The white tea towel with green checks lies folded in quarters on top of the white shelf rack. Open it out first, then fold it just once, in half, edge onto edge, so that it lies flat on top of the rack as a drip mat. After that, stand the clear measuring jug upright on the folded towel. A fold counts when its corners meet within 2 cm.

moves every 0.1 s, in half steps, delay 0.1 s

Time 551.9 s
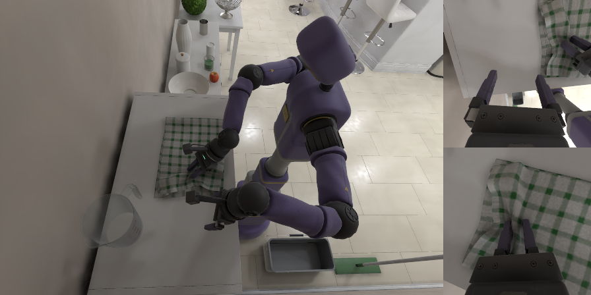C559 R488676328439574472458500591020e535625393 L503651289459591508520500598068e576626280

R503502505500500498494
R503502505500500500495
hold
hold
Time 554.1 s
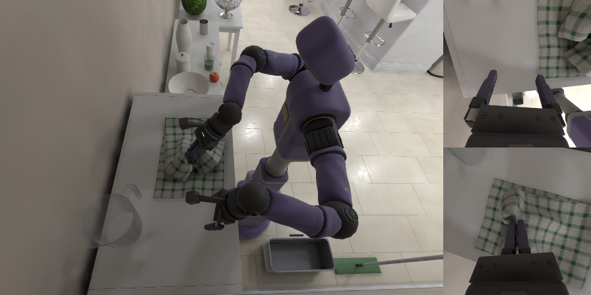C559 R487656336440576475462500592003e536614401 L503651289459591508520500598068e577626280

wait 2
R503462527500502498500
R503428551501504496500
R501418573501506494500
R498420587501508492500
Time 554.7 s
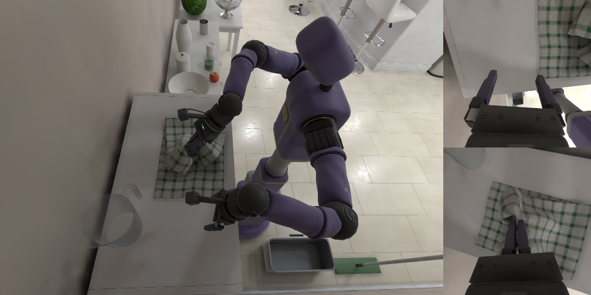C559 R487648340441577477463500593003e536610405 L503651289459591509520500598068e577626280

R496424599503508492500
R495428607504508491500
R496432609504508491500
R496438611503510492500
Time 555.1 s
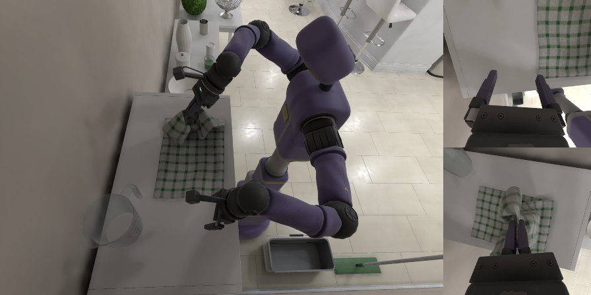C559 R485633358444580481468500595003e539603419 L503651289459591508520500598068e577626280

R495452613503510492500
R495468613504510491500
R495488615504510489500
R495506615502512488500
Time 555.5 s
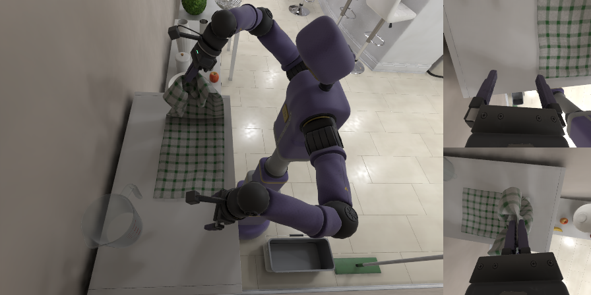C559 R484621385449585487475500597003e542601432 L503651289459591509520500598068e577626280

R495528617502512488500
R495546617503512486500
R495556617503514486500e507526548
R495560613505514487500 L503500505
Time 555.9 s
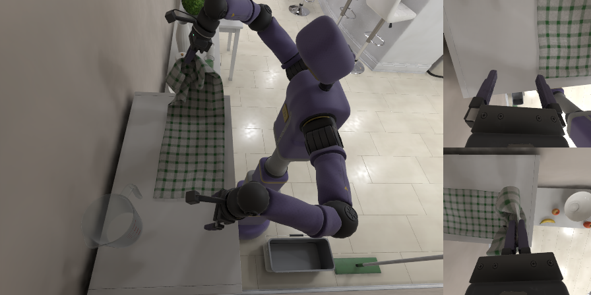C559 R482625406455589491482501598003e544606445 L503651289459591509520500598068e577626280

R497568603504512489500 L496506520500496500500
R499576593502512488500 L487514538500492500500
R498582577502510490500 L480518551500490500500
R499586561501508492500 L477520557500488500500
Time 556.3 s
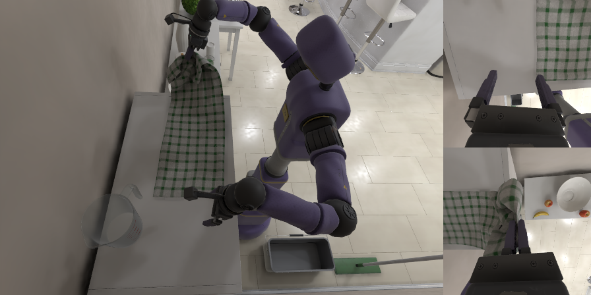C559 R480641432464593497493501600003e547613456 L502653293458591507517500599068e575625281

R500592547501506494500 L477524561500486500500
R501596539501506494500 L476524565500486500500
R504598535501506494500 L476524565500486500500
R504600535501506494500 L474524564502486502500
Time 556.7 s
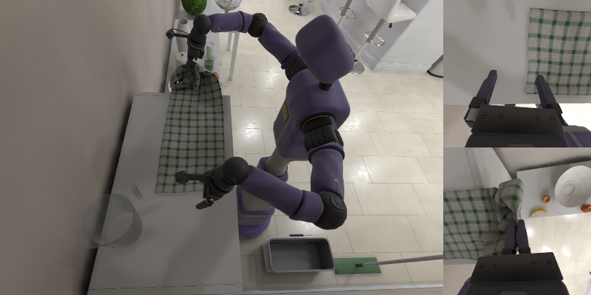C559 R479662443470595499498500600003e547622461 L495658306459591503507500600068e568621284

R502602533499506494500 L474522562502488502500
R500592531499506496540 L477520557500488500500
R503556519500504498540 L480520551500488500500
R505512507502502500540 L484516542502492502500
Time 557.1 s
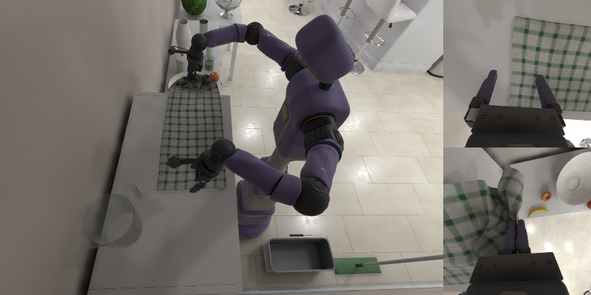C559 R478684450474597500503501600003e546631462 L489664319458591498496500600068e558617291

R505468505500500500540 L494508523502496502500
R507436507500500500540
R506424509500500500534
R504424509
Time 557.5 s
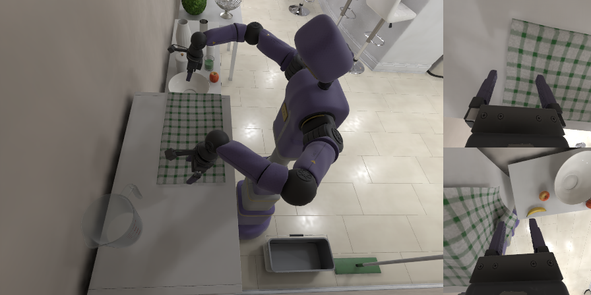C559 R478680453474597500503500600048e547630462 L486666326458591497492500600068e553616294

R504426511e493468484
R502426513
R502426513
R504432511
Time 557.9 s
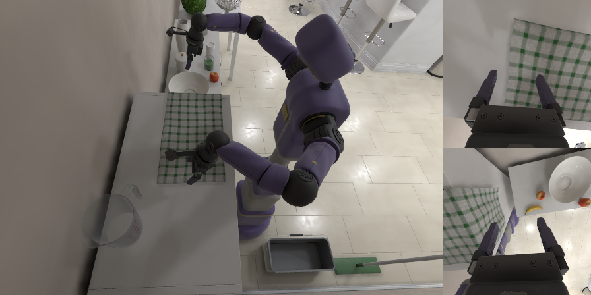C559 R478663455474597500503501600067e547623461 L486666325458591497492500600068e553616294

R507458505
hold
hold
R504500499
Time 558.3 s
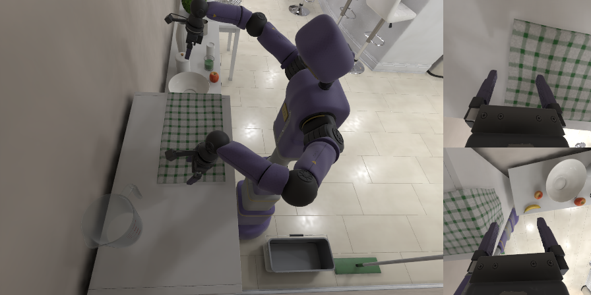C559 R478654457474597500503501600067e546620459 L486666325458591497492500600068e553616294

hold
hold
hold
R507498497
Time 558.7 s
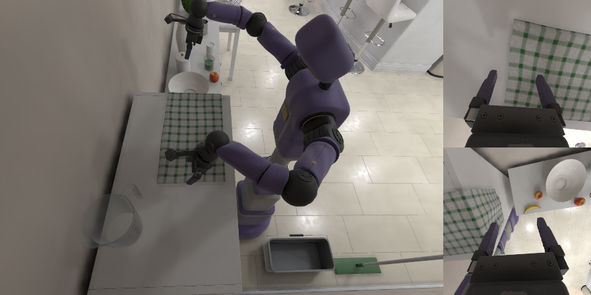C559 R478654457475597500503500600067e546620459 L486666325458591497492500600068e553616294

R507498493 L505498497
L505498495
R505500495
hold
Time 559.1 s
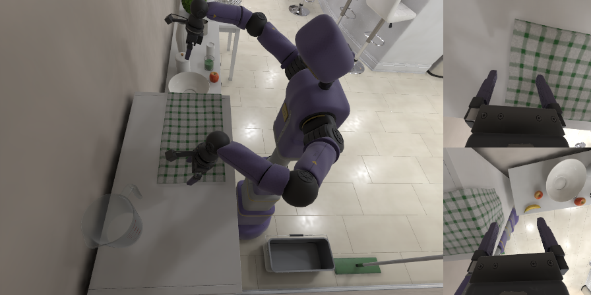C559 R478654456474597501503500600067e546620459 L487666325458591497492500600068e553616294

hold
hold
L507512520500502500500
L509526538500504500500
L510530547500506500500
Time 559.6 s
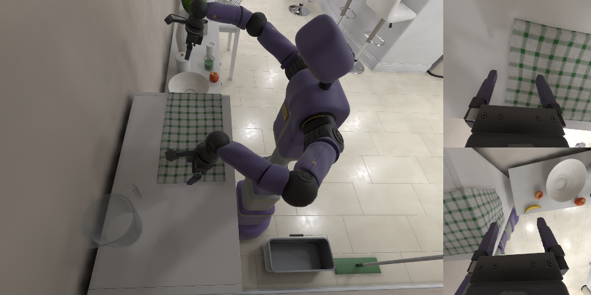C559 R478654456474597501503500600067e546620459 L487667326458591497493500600068e553617295

L510528545500508500500
L510526536
L507524526500504500500
L506522511
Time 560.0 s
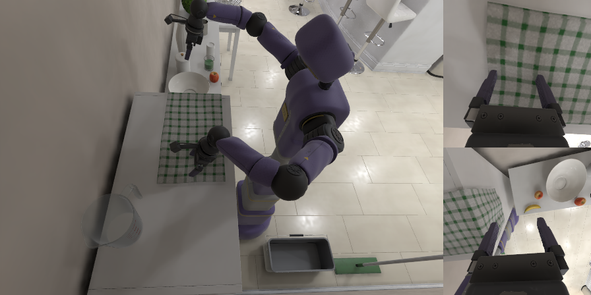C559 R478654456474597501503500600067e546620459 L488673335458591499497500600068e548618298

L506518501
L504510499
hold
hold
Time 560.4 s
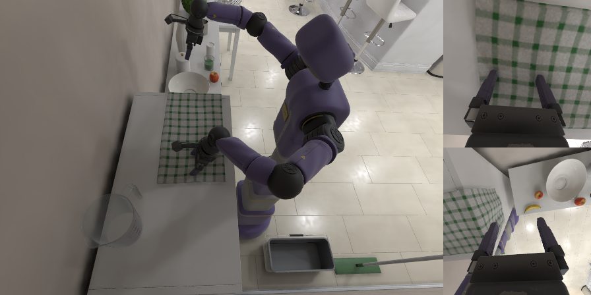C559 R478654456474597500503500600067e546620459 L488677338457590499499500600068e547619299

L503506482
L505506464
L506506446
L506506432
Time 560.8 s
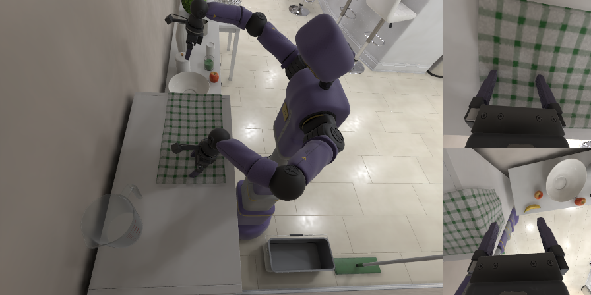C559 R478654457474597500503501600067e546620459 L488677335457590499499500600068e548619297

L506506424
R504498491 L505506420
R498504475502500502500 L505506420
R493508458501498504500 L507506420
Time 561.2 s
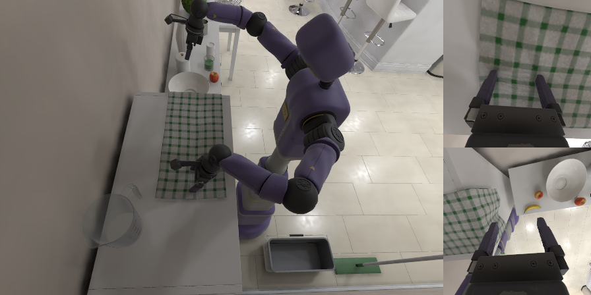C559 R478654456474597500503500600067e546620458 L489677321457590499499500600068e556623290

R488510443499498506500 L507506420
R486512434499498506500 L505506420
R484516430499498506500 L505506420
R483516426501498506500 L507506420
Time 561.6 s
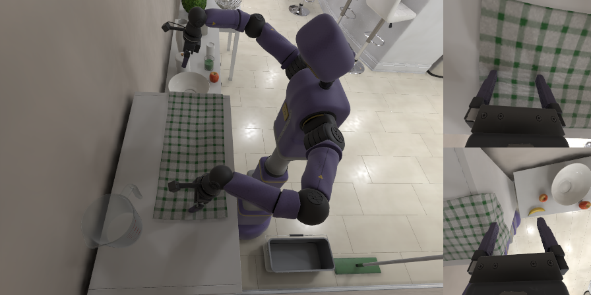C559 R475656447471596500502500600067e544620456 L489677307457590499499500600068e562626285

R484516422501498506500 L508506422
R484514422499498506500 L508506422
R482514423499498506500 L507506420
R483516426501498506500 L506506422
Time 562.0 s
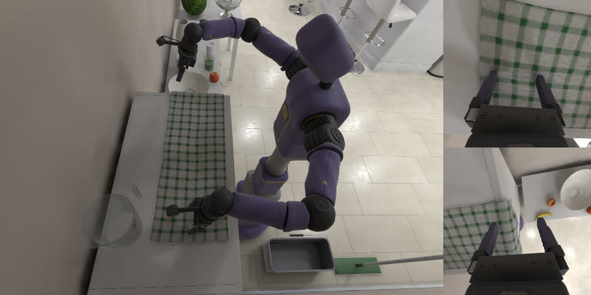C559 R470660429467594500501500600067e539621449 L490677289457590499499500600068e566629283

R485514428501498506500 L508506426
R486512432499498506500 L506506432
R487510441499498506500 L507506442
R491510451499498504500 L506506456
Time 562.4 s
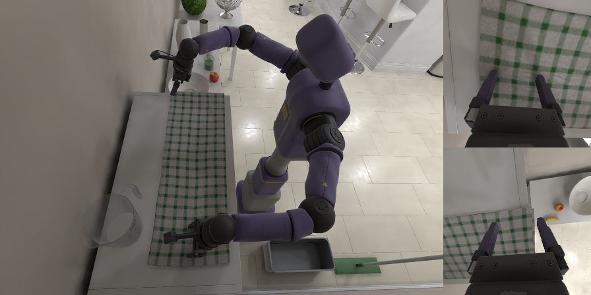C559 R466664413463593500499500600067e534622440 L490677274457591499499500600068e566630283

R497504471 L507506475
hold
hold
hold
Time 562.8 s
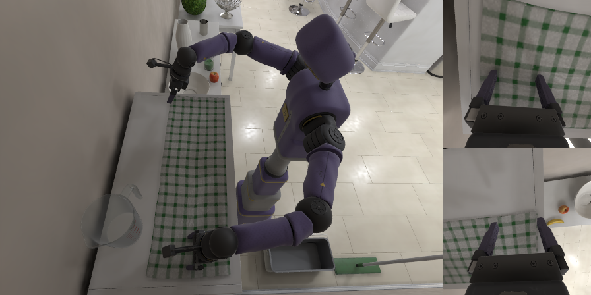C559 R464665406461592499499500600067e532623435 L490677268457590499499500600068e565631283

hold
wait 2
R504498501
hold
hold
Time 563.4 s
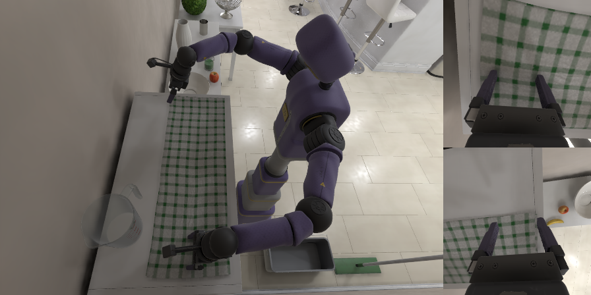C559 R463665407461592499498500600067e532623435 L490677268457590499499500600068e565631283

R509510498 L504490499
R511520498 L500478498502498502500
R510522500500500498500 L482478499501500514500
R512520502 L464486499499500526500
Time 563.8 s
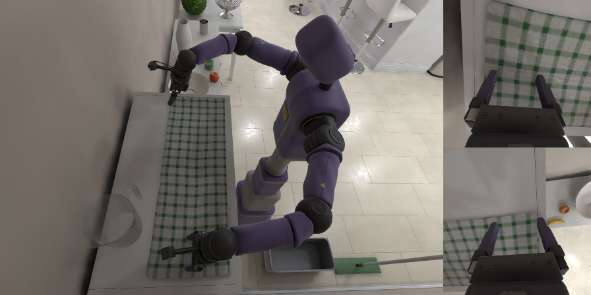C559 R464668406462592499498500600067e532624436 L489674267455590500498500600068e565630283

R511520504500500498500 L453492501498500532500
R511520504500500498500e496504489 L451496501499500536500
R510518502498502498500 L449496499499500536500
R508514499 L450496497499500536500
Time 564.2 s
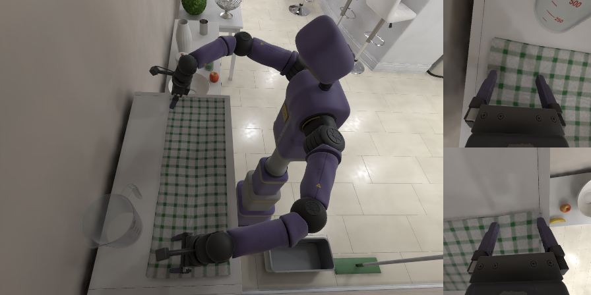C559 R465673406463593500499500600067e532625436 L478673266435576500499499600068e563632284

R508512501500500498500 L454498498498502534500
R508508503 L464500499498500530500
R506508503 L481504503
R506506503 L497508504499500506500
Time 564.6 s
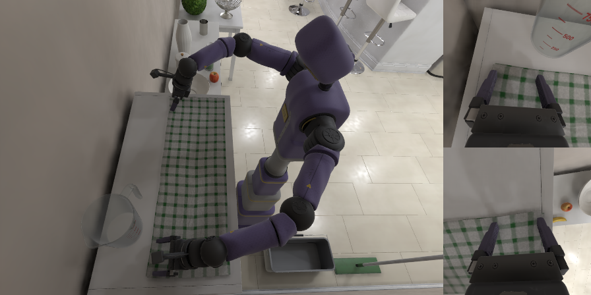C559 R466675405464593500499500600067e532626436 L467674265420560500499499600068e559637286

L505504505
hold
hold
R506500503
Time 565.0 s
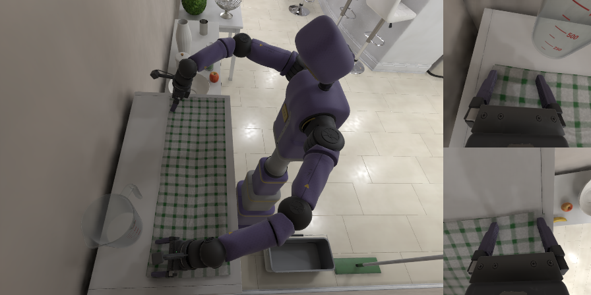C559 R466676405464593500499500600067e531626436 L467675264419559500499500600068e558638287

hold
hold
L506496509
R507500505 L508496512
R507500507 L508496512
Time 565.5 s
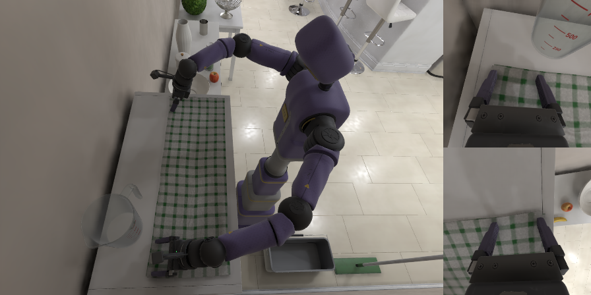C559 R466676405464593500499500600067e531626436 L467675265419559500499500600068e558638287

hold
hold
hold
R506504501 L505502505
R506508503 L505506505
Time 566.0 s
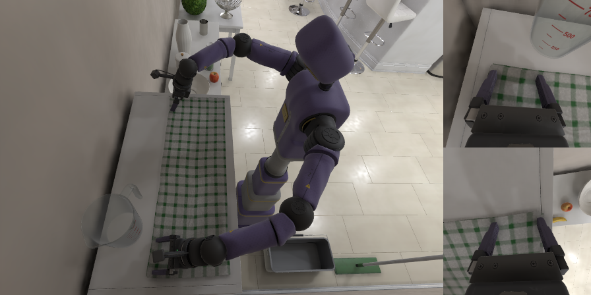C559 R466676406464593500499500600067e532626436 L467675265419559499499500600068e558638286

hold
hold
hold
R504502503 L505498505
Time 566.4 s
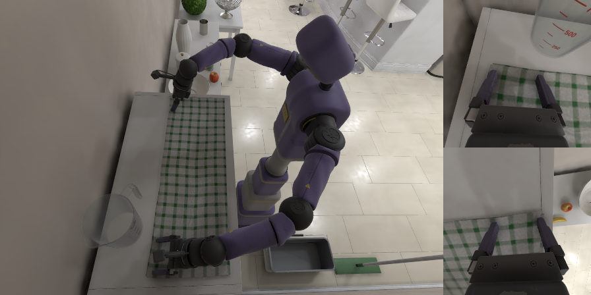C559 R466677406464593500499500600067e531627436 L467676265419558499499500600068e558638287

R504498503 L505496505
hold
hold
L507496507
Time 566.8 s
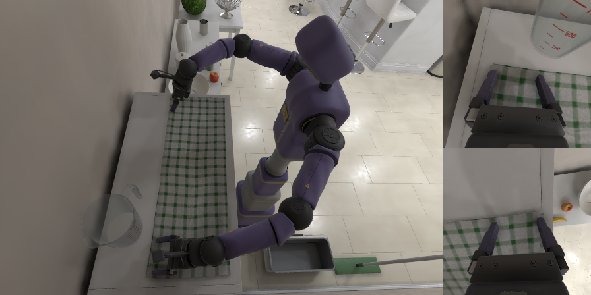C559 R465677406464593500499500600067e531627436 L467676265419559499499500600068e558638287

hold
hold
R506498503500500500490 L505496505500500500490
R506498503500500500490 L505496505500500500490
R506500503500500500490 L507498505500500500490
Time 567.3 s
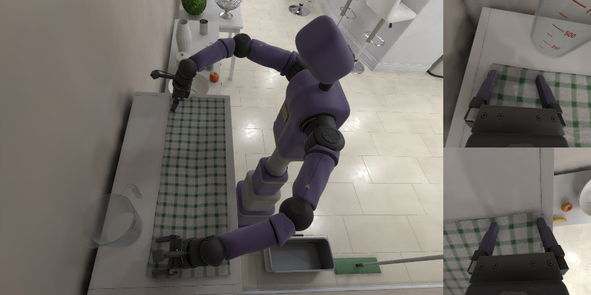C559 R466676406464593500499500600067e531627436 L467675265419559499499500600068e558638286

R506500503500500502490 L507498505500500500467
R508498503500500502490
R508498503500500500490
R506500503500500500490 L505496507
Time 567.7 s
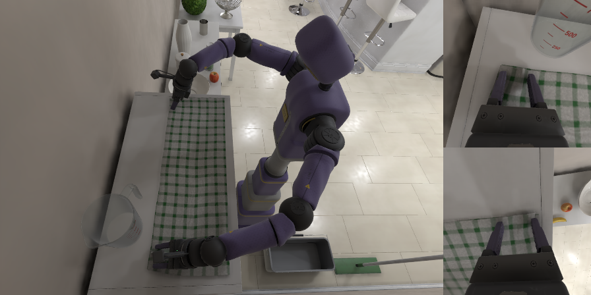C559 R466676406464593500499500600047e532626436 L467676265419559500499500600034e558638286

R504500501500500500494
R506500503498500500492
R506500503
R506498503500500500504
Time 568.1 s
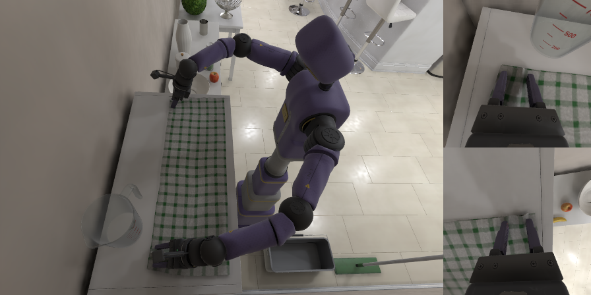C559 R466676406464593500499500600030e532627436 L467675265419559500499500600034e558638286

hold
hold
R506500503
R506500503500500500490 L507498507500500502490
